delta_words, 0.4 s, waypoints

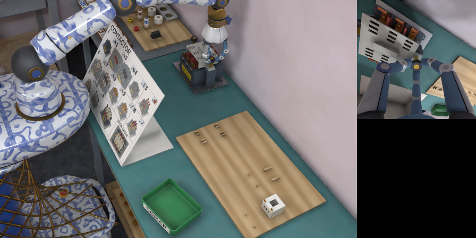R 169 1015 1273, 0 100 -1, 42 -1 -91, 23, tips 0 -20 146, 17 10 147, -17 9 147. Base. Camera 2006, 3 73 68, 100 -4 0

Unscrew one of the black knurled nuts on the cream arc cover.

R right 0 ccw 37 close 18t500512495i484491491m517491491 B500500500
